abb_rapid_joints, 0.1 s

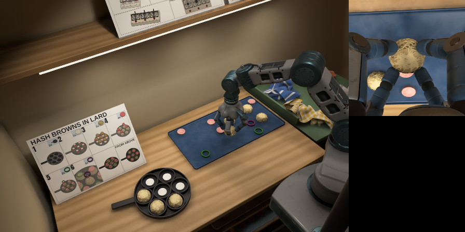R joints 58 -90 36 86 0 58 -12, 526 92 98, 0 0 -100, 73 68 0, 42, tips 0 -31 156, 32 0 157, 0 31 157, -30 0 157. Torso joints 578. Base. Camera -227 685 1024, 69 -30 -66, -47 -88 -9
MoveAbsJ [58.3,-89.9,36.2,85.9,0.0,58.2,-11.5], vmax, fine, tool0;
g_MoveTo 42.3;
Set_thumb [0.0,-30.7,156.3];
Set_index [31.6,0.0,156.6];
Set_middle [0.0,30.6,156.6];
Set_ring [-30.1,0.0,156.5];
Set_torso [578.5];
Set_base [0.0,0.0,0.0];

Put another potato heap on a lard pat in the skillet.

MoveAbsJ [52.1,-89.5,38.1,82.0,0.1,60.1,-4.3], vmax, fine, tool0;
g_MoveTo 27.3;
Set_thumb [0.0,-25.7,154.5];
Set_index [19.9,0.0,152.1];
Set_middle [0.0,20.7,153.2];
Set_ring [-18.4,0.0,152.5];
